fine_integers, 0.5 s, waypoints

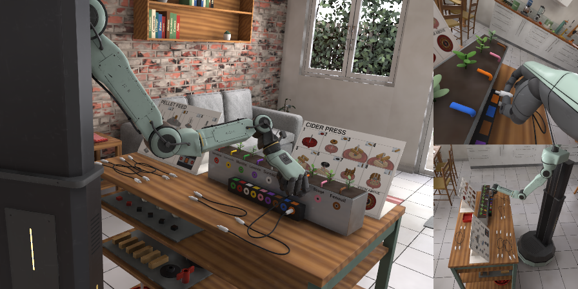R 373 -594 941, 14 -11 -98, -64 -77 0, 0, tips 21 43 128, 26 68 130, 8 54 76, -14 51 68. Base. Camera -909 -567 1468, 94 18 -28, 20 -98 5
37255,-59350,94134,28854,-10513,2684,0,2083,4321,12777,2649,6806,12965,816,5364,7566,-1351,5073,6767,0,0,0

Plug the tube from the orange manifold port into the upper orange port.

37571,-59542,93298,28832,-10443,2668,0,2507,6110,11843,2764,5155,12005,817,5366,7557,-1349,5077,6758,2,0,2
